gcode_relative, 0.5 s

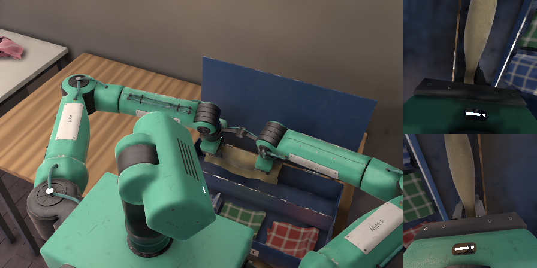R 596 -71 116, 35 10 -93, 94 0 35, 22. L 594 82 114, 35 -10 -93, -94 -1 -35, 20. Base. Camera -238 -232 1041, 66 30 -69, 42 -91 1

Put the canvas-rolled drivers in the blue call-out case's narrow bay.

T1 G91 G1 X-2.4 Y-0.2 Z-33.5 A-0.2 B0.8 C-0.1 S12.1
T2 G91 G1 X-2.4 Y0.0 Z-32.9 A-0.3 B1.2 C-0.1 S10.5
